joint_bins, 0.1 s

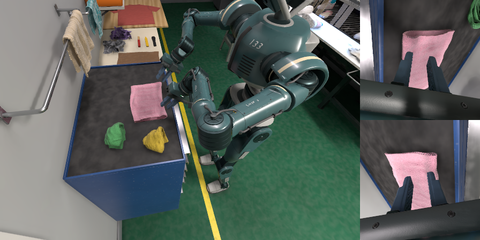R joints 56 58 -75 136 -147 78 166, 426 -177 1026, 61 9 -78, -79 0 -62, 25. L joints 86 23 -104 124 40 -83 17, 428 20 1029, 61 -10 -78, 79 1 62, 25. Torso joints 502. Base. Camera 496 580 1639, -15 -60 -79, -98 19 4

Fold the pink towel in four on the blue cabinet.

133 129 129 122 137 123 112 102 126 128 132 128 129 124 137 102 128 128 128 128
